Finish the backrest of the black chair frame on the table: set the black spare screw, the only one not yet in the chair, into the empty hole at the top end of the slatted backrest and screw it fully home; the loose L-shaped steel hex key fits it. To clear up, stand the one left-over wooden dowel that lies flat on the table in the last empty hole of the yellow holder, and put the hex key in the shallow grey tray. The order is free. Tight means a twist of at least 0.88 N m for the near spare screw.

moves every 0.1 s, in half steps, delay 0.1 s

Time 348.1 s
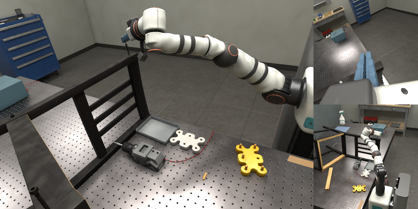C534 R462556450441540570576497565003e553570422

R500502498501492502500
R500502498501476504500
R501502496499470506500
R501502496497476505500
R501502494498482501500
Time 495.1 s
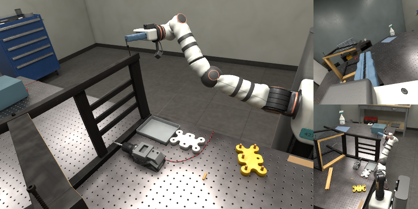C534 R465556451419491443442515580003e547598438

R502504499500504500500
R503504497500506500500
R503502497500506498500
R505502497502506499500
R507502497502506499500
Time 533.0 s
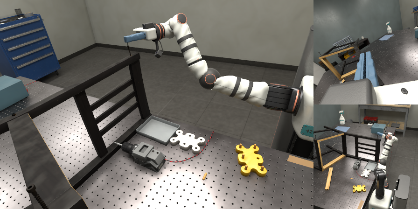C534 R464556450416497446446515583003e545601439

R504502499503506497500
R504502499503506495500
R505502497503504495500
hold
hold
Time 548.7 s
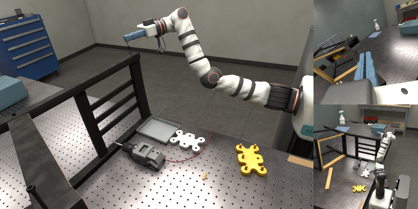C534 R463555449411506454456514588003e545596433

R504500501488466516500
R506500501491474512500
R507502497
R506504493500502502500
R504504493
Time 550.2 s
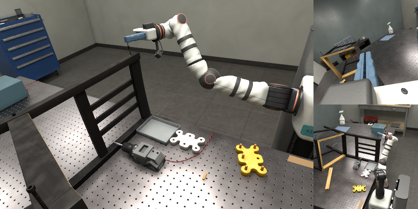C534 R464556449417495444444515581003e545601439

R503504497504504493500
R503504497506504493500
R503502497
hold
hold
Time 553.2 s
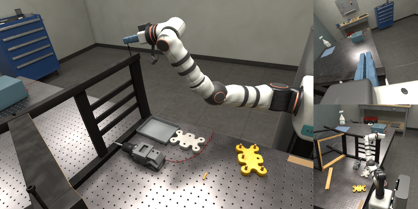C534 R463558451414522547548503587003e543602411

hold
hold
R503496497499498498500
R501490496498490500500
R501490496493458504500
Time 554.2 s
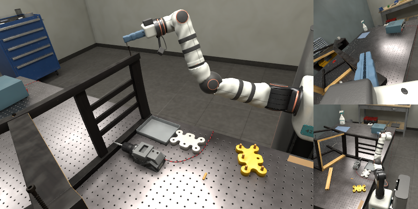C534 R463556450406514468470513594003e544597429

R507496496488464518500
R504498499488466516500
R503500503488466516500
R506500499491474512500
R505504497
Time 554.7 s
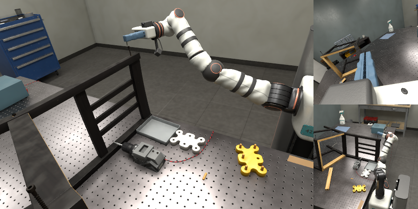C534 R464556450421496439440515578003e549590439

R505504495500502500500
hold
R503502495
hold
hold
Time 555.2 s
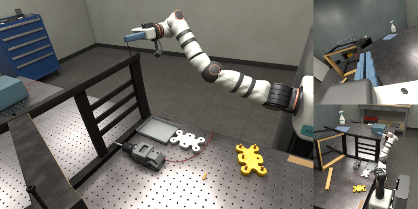C534 R464556449420496440440515579003e547593438

R502504499500502500500
R503506497500504500500
R505504497502506500500
hold
R504504499502504499500
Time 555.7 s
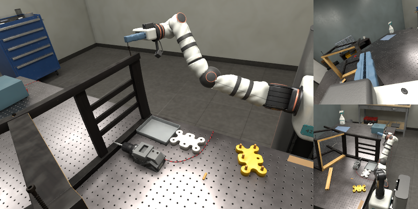C534 R464556449418495443443515581003e545600439

R504504499503504497500
R502506499504504493500
R503504497504504493500
hold
R503500497502500499500
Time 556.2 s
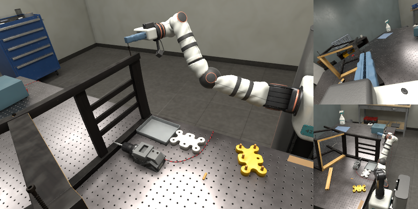C534 R464557449416500446447515583003e545599438

hold
hold
R500504498503502495500
R501506496507502489500
R499506496507504487500
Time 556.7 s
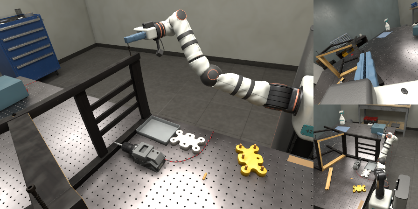C534 R464557449416505447448514584003e546593436

R499506496507506487500
R499506498507516487500
R498506500507530489500
R498506500509544490500
R498506500508554492500
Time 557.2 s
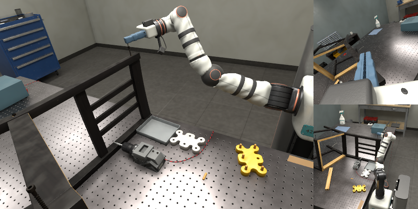C534 R463557449407516467469513594003e544597430

R500506500508562492500
R498506501510572492500
R497508503510580490500
R499508506509586490500
R501508504508582492500
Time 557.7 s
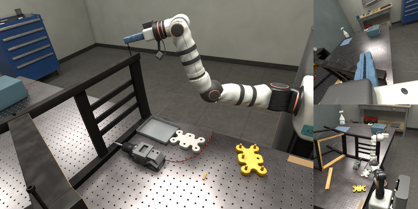C534 R463558450406522525527507596003e542603419

R501508502510568492500
R501508502508556492500
R501506502506550493500
R500506500503532497500
R500506498500510498500
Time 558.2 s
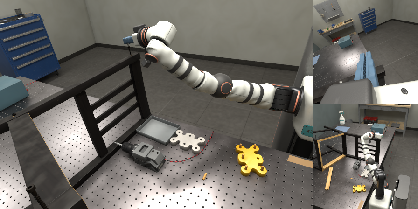C534 R464558451435524572574498567003e547590409

R500506498498488500500
R501506496498472501500
R501504496497466503500
R501504496497470503500
R501504496498474501500
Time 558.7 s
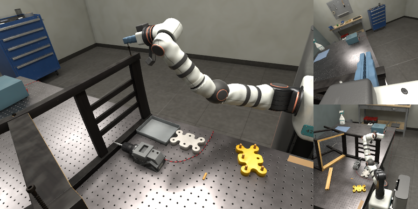C534 R463558451419523554556502583003e544600409

R501504496498478500500
R501504496498486500500
hold
hold
R501496496499498498500
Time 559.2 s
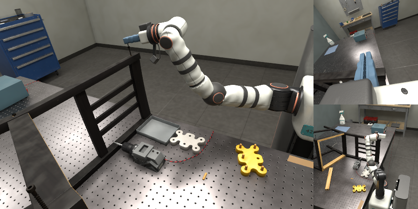C534 R463558451413522545546503588003e543602411

R500490498496490499500
R501490496493456504500
R499494494490420508500
R503494497489406512500
R509494496488406516500
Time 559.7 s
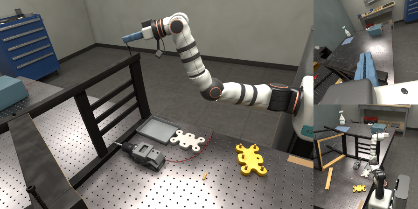C534 R462556450402520496498511599003e542600422

R512494494490426518500
R509494496490452518500
R505496495490466516500
R504498499491468514500
R506500501491470514500
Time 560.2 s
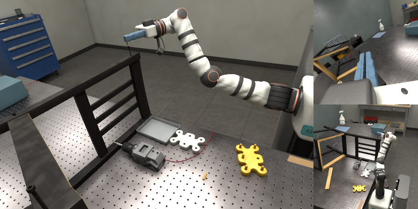C534 R463556449414503448449515585003e546593435

R508500500491472512500
R504502499494484509500
R507502497
R503506495500502500500
R504502493
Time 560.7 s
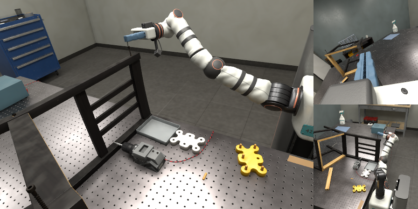C534 R464556450421495438438515577003e548591439

R505500497500500500500
hold
hold
R501502496500502500500
R503504497500504500500
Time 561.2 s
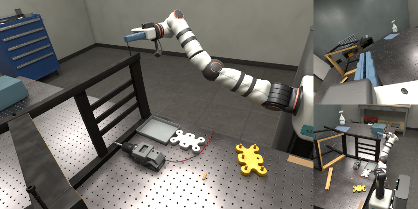C534 R464556450421495438439515577003e548592439

R505504497500506500500
R504504499502506499500
R506504499502504499500
R506504499503504497500
R503504497503504495500
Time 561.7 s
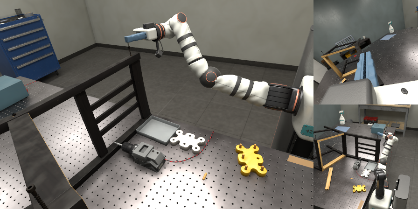C534 R465557450418497443443515581003e545600439

R503502497506504493500
hold
hold
hold
R500504498503500495500
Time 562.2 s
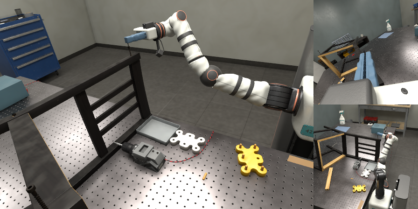C534 R464557449417500445445515582003e545597437

R501506496507502489500
R499506496507504487500
R499506496507508487500
R499506498509516488500
R499506498509528488500
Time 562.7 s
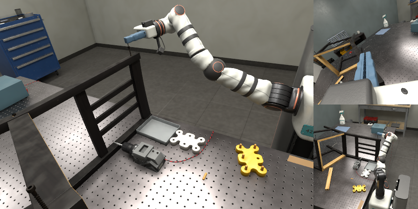C534 R464557449415510449450515586003e548589435

R498508500509542490500
R498506501508552492500
R500506500508558494500
R498506501508568492500
R497508503509580490500
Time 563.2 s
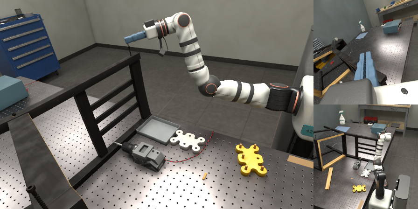C534 R463557450402520498500510599003e542603424

R499508506509586490500
R501508504510584490500
R501508504510572490500
R501508504506560491500
R501508502506554493500
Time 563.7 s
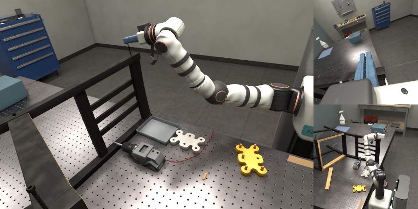C534 R464558451425523561563501578003e545597409

R502506500505536495500
hold
R500506500498494500500
R500506498496476501500
R501506496495466503500
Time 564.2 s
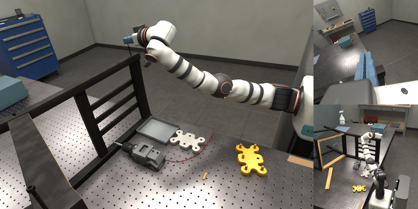C534 R464558451428524565567500574003e545595408

R501506496495468503500
R501504496498474501500
R501504496498476500500
R501504496498484500500
hold
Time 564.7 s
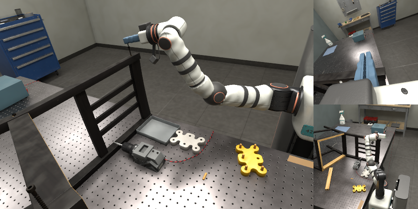C534 R463558451414523545547504588003e543601411

hold
R503496497500498498500
R501490496498488500500
R500492498493456504500
R499494494488420507500
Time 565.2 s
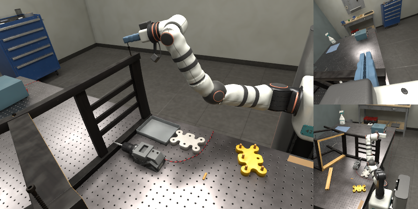C534 R463557451408523531533506594003e543601414

R502494492489406512500
R507494496490406516500
R509494496490426518500
R509494496488452518500
R507496496491466514500
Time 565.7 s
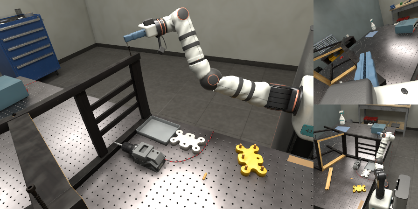C534 R463556449409509459461514591003e544597432

R504498499491468514500
R506500501489470514500
R506500501489472512500
R504502499494484507500
R507502496499500504500
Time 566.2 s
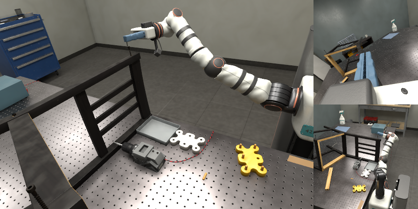C534 R464556450422495437437516576003e550588440

R504504493502504500500
R502504492
hold
hold
R504504499500504500500
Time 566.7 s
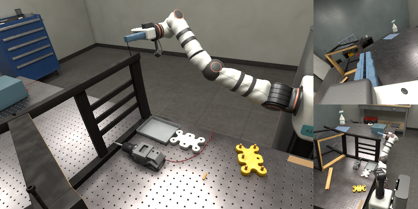C534 R464556450421495438438515577003e548591439

R504504499500506500500
R505504497502504500500
R505504497502504499500
R504504499503504497500
R504504499503504497500
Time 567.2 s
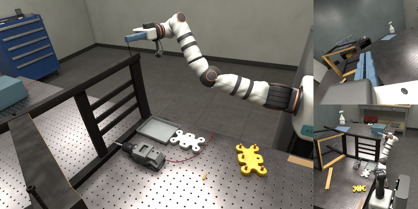C534 R465556450418496442442515580003e545598439

R502504499503504495500
R502502499504504493500
hold
R505502497
hold
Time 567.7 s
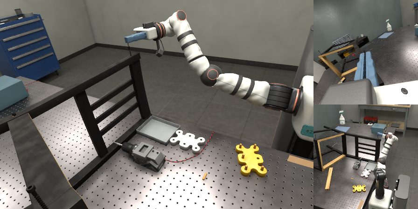C534 R464557450417500444445515582003e546596437

R504500499
R504500499
hold
R504502499502500499500
R500504498503502495500
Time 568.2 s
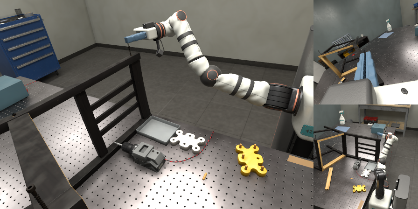C534 R464557450417500444445515582003e546597437

R501506496507502489500
R499506496509504488500
R499506496509506488500
R499506498507516487500
R498506500507530489500
